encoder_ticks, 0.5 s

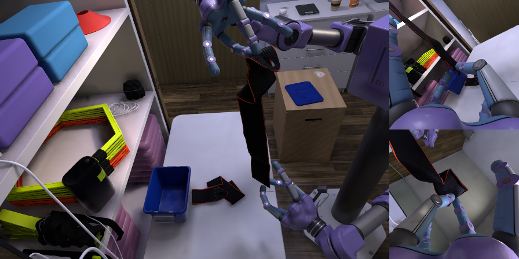R joints 105 8 29 144 -160 18, 688 -129 827, -3 88 -47, -1 47 88, 0, tips 0 -11 181, 116 0 177, -1 8 183, -116 0 177. L joints 32 -5 67 119 -102 41, 676 -56 317, 6 -100 3, -100 -6 0, 19, tips 0 19 178, 143 0 159, 0 -20 178, -145 0 159. Camera 1078 303 1140, -30 -66 -69, -83 54 -15
3240,2142,2376,3681,229,2251,0,0,-11,181,116,0,177,-1,8,183,-116,0,177,2409,1993,2814,3398,886,2509,19,0,19,178,143,0,159,0,-20,178,-145,0,159

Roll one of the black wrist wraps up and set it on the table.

3240,2142,2376,3682,228,2251,0,0,15,164,116,0,176,0,-30,157,-116,0,176,2408,1993,2814,3398,886,2509,7,0,12,179,146,0,157,0,-13,179,-146,0,157
